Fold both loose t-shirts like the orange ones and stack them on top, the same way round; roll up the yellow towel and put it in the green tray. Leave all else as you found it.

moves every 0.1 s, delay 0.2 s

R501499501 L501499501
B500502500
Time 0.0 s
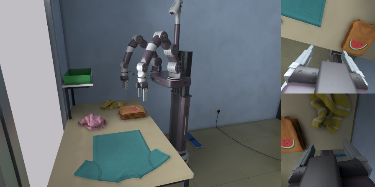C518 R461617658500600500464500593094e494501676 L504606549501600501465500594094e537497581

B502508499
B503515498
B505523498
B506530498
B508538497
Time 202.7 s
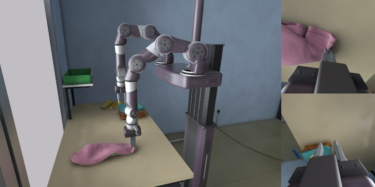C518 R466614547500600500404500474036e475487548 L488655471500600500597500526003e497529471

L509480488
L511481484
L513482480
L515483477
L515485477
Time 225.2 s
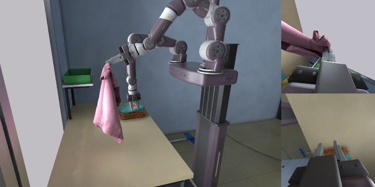C518 R488628546507600502404507474036e492501546 L458530467409541497459409499003e558456472

R488498489497500512504
R487497487496500513500
R487497486496500514500
R489496485495501514500
R491495483493503512503
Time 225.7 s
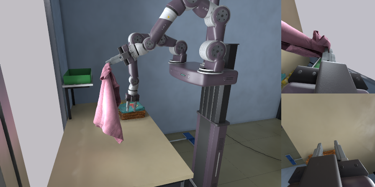C518 R480627540483599496405483474040e494501542 L458530467409541497459409499003e558456472

R492494480491504511500
R493493478490504511500
R494492478491505511500
R495492476491505511503
R496491475491505511500
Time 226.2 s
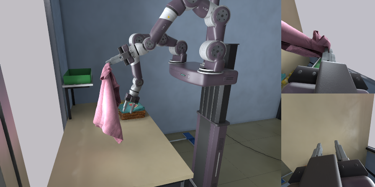C518 R475625531463592486409461483043e495502538 L458530467409541497459409499003e557456472

R497491475491504511500
R498491475491504511500
R498491475491504511504
R498490476491505511500
R499491478491505511500
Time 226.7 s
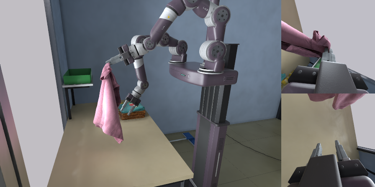C518 R472620516442578476420440500050e501507526 L458530467409541497459409498003e557456472

R500491479490506509500
R500492480487508507500
R500492480485509506500
R500492481485509505504
R500492482485509505500
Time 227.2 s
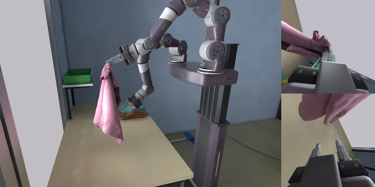C518 R471616505428563470431430519050e507511517 L458530467409541497459409498003e557456472

R500492482485510505500e552511523 Le498501500
R501492482484510505500
R504488483482511505503
R507488483481511505500
R504492484484510505500
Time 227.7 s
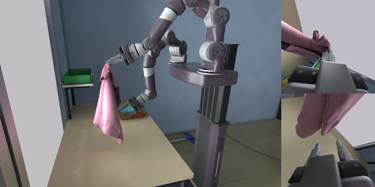C518 R469613495418548469443433547054e519517515 L458531466409541497459409498003e557456472

R502494484485510505500
R502494484485510505503
R503493485485509505500
R504493486485509505500
R504494491490507504500e527522523
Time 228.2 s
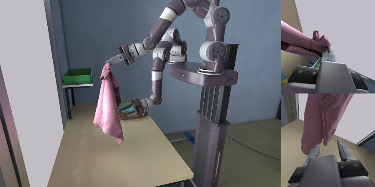C518 R470608485408530474461448576060e532524511 L458530466409541497459409498003e557456472

R503497497496503502500
R502497501
hold
hold
hold
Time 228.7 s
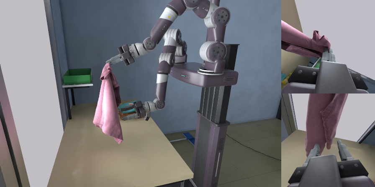C518 R472607481404521479472458586060e541531516 L458530467409541497459409498003e557456472

hold
hold
hold
hold
hold
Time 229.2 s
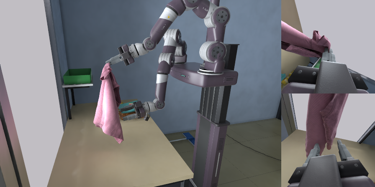C518 R471607481404521479472458586060e541531516 L458530466409541497459409498003e557456472

hold
hold
R497507502497501502496
R492516503494503503493
R490519504494504504500
R490516504494504504497
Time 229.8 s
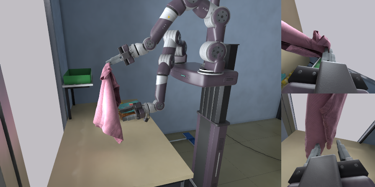C518 R470609481404519480474460588053e540533516 L458530466409541497459409498003e557456472

R490513503493504504500
R490510503494503504500
R489507502496502503500
R487505501498500501497
R486504500
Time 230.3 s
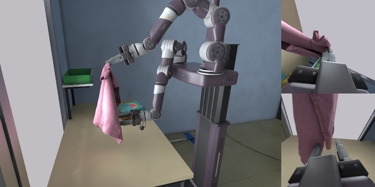C518 R464617482402509485483468593050e539550517 L458530466409541497459409498003e557456472

R485503499
R484502498
R485501498
R491499499500500500500
Re495498496 Le498500500
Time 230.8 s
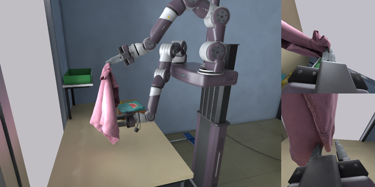C518 R455619482401508485483469594047e535555519 L458530466409541497459409498003e557456472

hold
hold
hold
hold
hold
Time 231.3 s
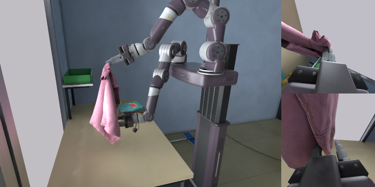C518 R454619481401509485483469593047e533555518 L458530466409541497459409498003e557456472

hold
hold
hold
hold
hold
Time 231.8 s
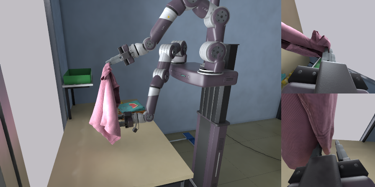C518 R454619481402509485483469593047e533555518 L458530466409541497459409498003e557456472

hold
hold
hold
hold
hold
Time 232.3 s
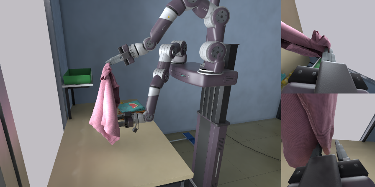C518 R454619481402509485483469593047e533555518 L458530466409541497459409498003e557456472

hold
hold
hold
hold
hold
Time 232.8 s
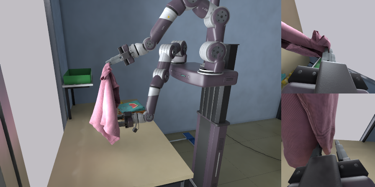C518 R454619481402509485483469593047e533555518 L458530466409541497459409498003e557456472

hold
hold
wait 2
R500499500500500500487
R500499499500500500476
R500500499
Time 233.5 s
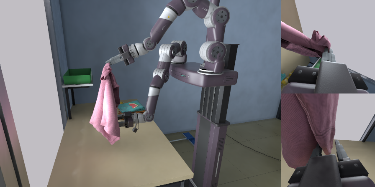C518 R454619481402509485483469593047e533555518 L458530466409541497459409498003e557456472

R500500499500500500488
R500499499
R500498499500500500494
R500499499500500500494
R500499499
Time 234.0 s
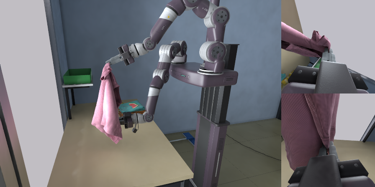C518 R453619480402509485483469593006e533556518 L458530466409541497459409498003e557456472

hold
hold
hold
hold
hold
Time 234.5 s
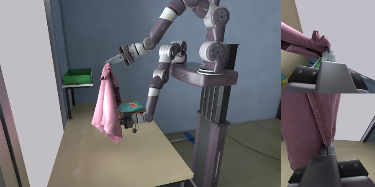C518 R453619480402509485483469593007e533556518 L458530466409541497459409498003e557456472

hold
hold
R501499502
hold
hold
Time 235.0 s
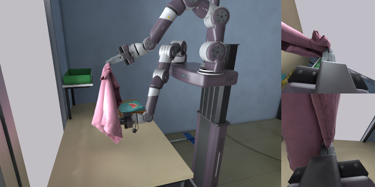C518 R453619480402509485483469593006e533556518 L458530466409541497459409498003e557456472

hold
hold
hold
hold
R494490508506498501500 L502503492500501501500
R488480516511497501500 L502507483501501501500
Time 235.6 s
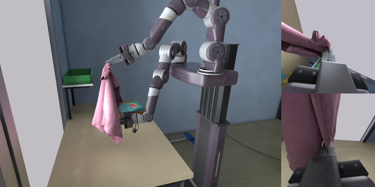C518 R453619480402509485483469593006e533556518 L458530466409541497459409498003e557456472

R486477518513496501500 L501508480501501502500
R486477518514496501500 L501508481501501502500
R486477518514497501500 L501508481501501502500
R486476517514497501500 L501509481501501502500
R487475516514496502500 L501508482
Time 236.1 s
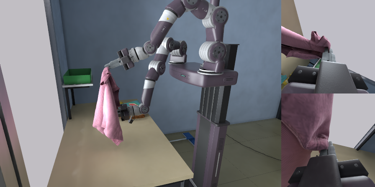C518 R447610488403512481478450583007e527543521 L458534457408539499461408498003e555458467

R487475515514496502500 L500508483501500502500
R487475515514497501500 L499508483501501502500
R487475515514497501500 L498508483501501502500
R487475514513496501500 L498508484501501502500
R488475513513496501500 L498508486501501502500
